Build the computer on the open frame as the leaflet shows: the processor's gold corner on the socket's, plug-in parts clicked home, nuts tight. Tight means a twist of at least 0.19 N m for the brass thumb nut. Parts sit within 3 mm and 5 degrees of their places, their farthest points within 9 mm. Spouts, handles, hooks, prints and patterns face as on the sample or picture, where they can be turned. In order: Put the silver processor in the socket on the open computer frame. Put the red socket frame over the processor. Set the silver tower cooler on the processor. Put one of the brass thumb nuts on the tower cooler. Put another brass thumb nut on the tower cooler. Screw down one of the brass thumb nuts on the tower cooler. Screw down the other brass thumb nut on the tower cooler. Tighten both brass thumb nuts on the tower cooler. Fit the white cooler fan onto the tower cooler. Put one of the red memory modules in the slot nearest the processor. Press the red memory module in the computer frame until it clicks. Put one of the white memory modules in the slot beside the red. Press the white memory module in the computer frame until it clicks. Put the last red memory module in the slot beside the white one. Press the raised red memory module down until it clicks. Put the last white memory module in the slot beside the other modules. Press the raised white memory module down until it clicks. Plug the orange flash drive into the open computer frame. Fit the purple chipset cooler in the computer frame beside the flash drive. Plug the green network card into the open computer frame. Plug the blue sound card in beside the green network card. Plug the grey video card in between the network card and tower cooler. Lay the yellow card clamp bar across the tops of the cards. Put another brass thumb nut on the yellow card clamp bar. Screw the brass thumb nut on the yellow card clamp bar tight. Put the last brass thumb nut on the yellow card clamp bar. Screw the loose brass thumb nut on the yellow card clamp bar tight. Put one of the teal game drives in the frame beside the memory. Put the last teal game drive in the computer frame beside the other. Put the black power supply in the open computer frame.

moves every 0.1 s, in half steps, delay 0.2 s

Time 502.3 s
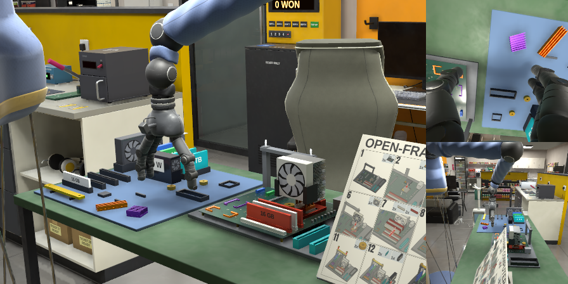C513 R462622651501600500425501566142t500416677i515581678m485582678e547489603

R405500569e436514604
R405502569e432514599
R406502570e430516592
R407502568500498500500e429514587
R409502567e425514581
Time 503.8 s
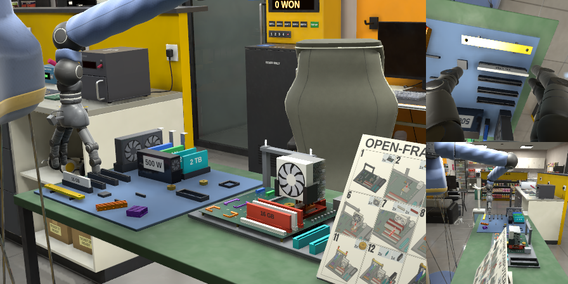C513 R393626705500600499424501565142t500416677i515581678m485582678e485498672

hold
hold
R497516500
R496534499503500500500
R496538499
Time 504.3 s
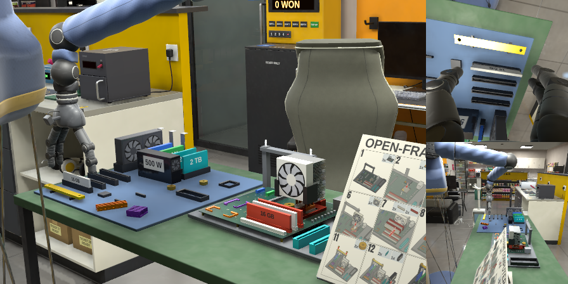C513 R392626706500600500423500564142t500416677i515581678m485582678e485499672

R497526500
R498518499
R497512498
hold
hold
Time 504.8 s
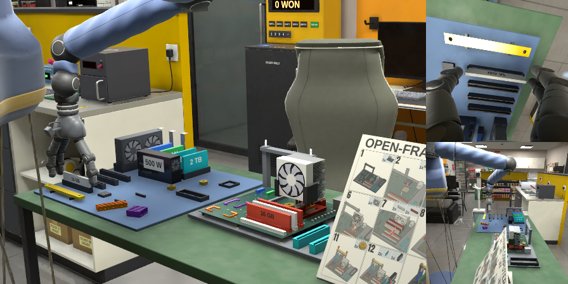C513 R392634706500600501423499564142t500416677i515581678m485582678e483504672

R498498499t500506500i500497500m500496500
Rt500511500i500489500m500489500
Rt500509502i500494502m500494502
Rt500497500i500499500m500499500
Rt500498500i500500499m500498500
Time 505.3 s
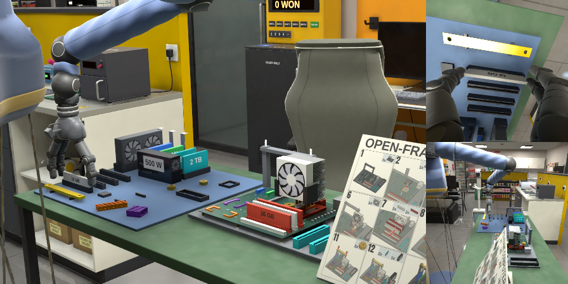C513 R392635706500600501423499564128t500423677i515574679m485575678e484505671

Rt500514502i500487501m500486501
Rt500531503i500476502m500475502
Rt500538501i500472501m500470501
R496496499t500535501m500468502
R494492501t500537498i500486498m500463500
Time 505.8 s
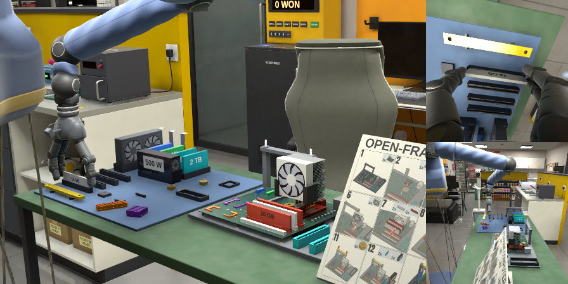C513 R392635705500600501423499564115t500427678i515554680m485575678e484505671

R494486501t500529499i500498499m500469501
R493476502t500521500i500506500m500473501
R493470502t500514501i500513501m500478502e503478502
R494462501t500507501i500516500m500483502
R497460500t500504501i500514499m500485502
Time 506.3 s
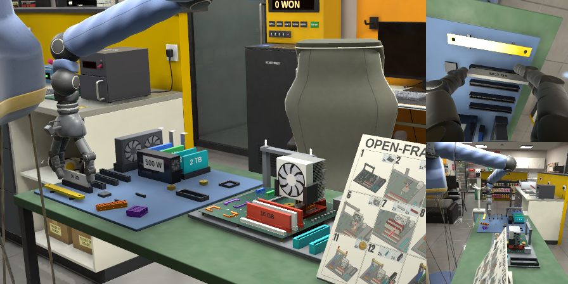C513 R392632706500600501423500564111t500428677i515547679m485577677e484504672

R498472499t500503501i500510499m500487502
R498488499t500503500i500507499m500488501
Rt500503500i500505499m500490501
R498498499t500503500m500491501
Rt500503501i500503500
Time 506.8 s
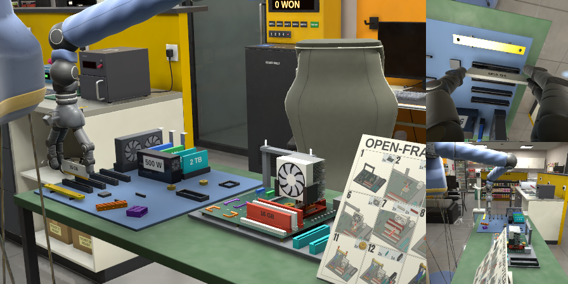C513 R392626706500600501423499564123t500424676i515565679m485575677e485499672

Rm500493501
hold
Ri500501500
Rt500507501i500498500m500491501
Rt500510502i500496501m500488502
Rt500513502i500494501m500486502
Rt500511502m500487502
R509496487t500509501i500498500m500487502
R531492471m500488502
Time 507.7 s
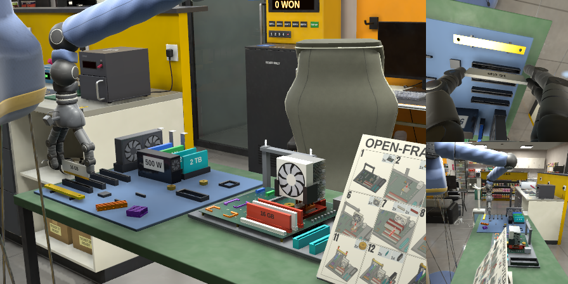C513 R392626706500600501423499564122t500424677i515564679m485574677e485499672

R556490451t500506501i500502500m500489502
R575488436t500504501i500503500m500490502e580490449
R582488429i500504499m500491501e585488441
R586488427t500503500e587484435
R585488426497500500500m500492501e588488428
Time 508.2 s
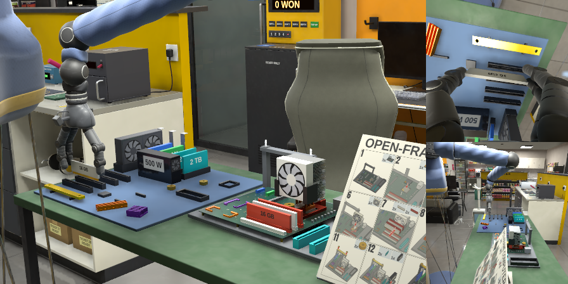C513 R405624695500600502423499564123t500424677i515564679m485575677e501497662

R586486427i500502499e588488421
R585488428i500502500m500493501e582486419
R586488427498502499500t500504501m500494501e582488412
R586488424e583486404
R585488426t500505501i500499500m500492501e578484401
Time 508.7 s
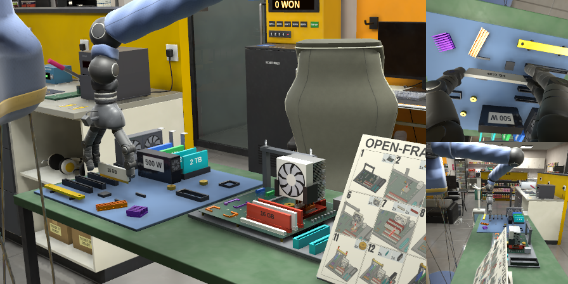C513 R428622676499600501423499564125t500423676i515568678m485574677e523493641

R585488428t500509502i500496501m500490502e571486396
R586490427497502500500t500512502i500494501m500487502e574486383
R587490425e567488375
R586490427i500496500m500485502e562486372
R586490427i500498500m500487502e554486369
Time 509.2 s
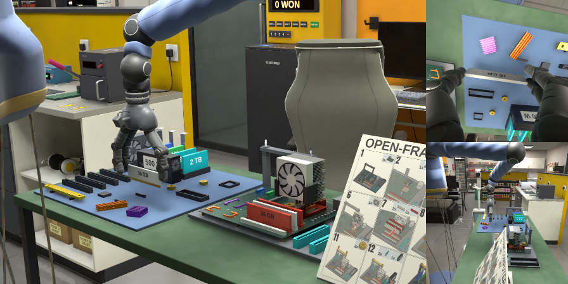C513 R449619658499600501424499565123t500424676i515565679m485574677e539490619

R583490427t500508501i500501500m500488502e548488364
R585490428498502499500t500506501i500503500m500489502e543490358
R586490427t500504501i500504500m500490502e536486353
R587492425i500503499m500491501e527488349
R586492427t500503500i500503499e519492345
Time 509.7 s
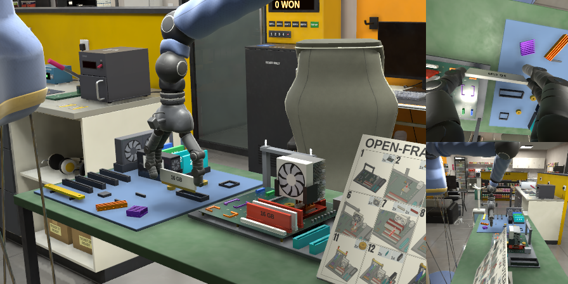C513 R475617637499600500425499566122t500425676i515564679m485575677e555485576

R586492427m500492501e511490347
R585494428
R585496428498502499500t500504501i500501500m500493501
R586502427m500494501
R582508429
